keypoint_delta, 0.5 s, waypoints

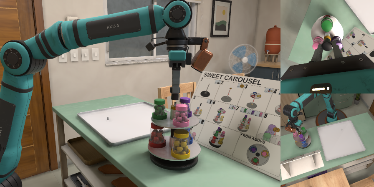R 113 152 719, 0 100 0, 10 0 100, 32. Camera 400, 0 23 97, 100 0 0

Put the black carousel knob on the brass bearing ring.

R500516500502501510500501490
